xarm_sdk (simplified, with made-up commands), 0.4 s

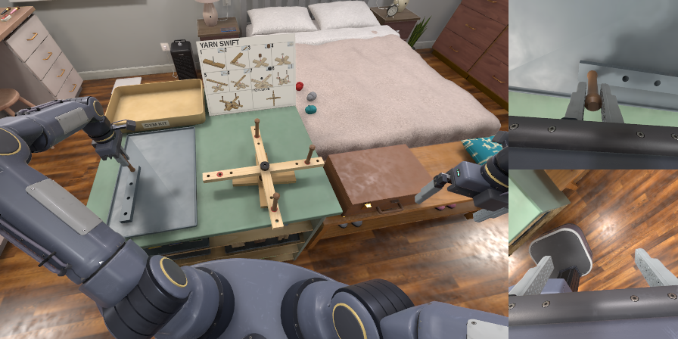R 287 -418 253, 0 0 -100, -30 -95 0, 110. L 469 509 91, 0 0 -100, -95 -31 0, 18. Base. Camera 44 7 694, 57 5 -82, 8 -100 0
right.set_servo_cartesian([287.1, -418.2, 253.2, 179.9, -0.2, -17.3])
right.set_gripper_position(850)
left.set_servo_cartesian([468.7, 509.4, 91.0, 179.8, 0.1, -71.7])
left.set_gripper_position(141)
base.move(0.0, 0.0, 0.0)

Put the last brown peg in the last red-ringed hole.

right.set_servo_cartesian([287.0, -418.1, 253.2, 180.0, -0.2, -17.3])
left.set_servo_cartesian([466.7, 466.1, 137.6, 179.8, 0.1, -71.7])
left.set_gripper_position(1)
base.move(-0.2, 0.2, 0.0)
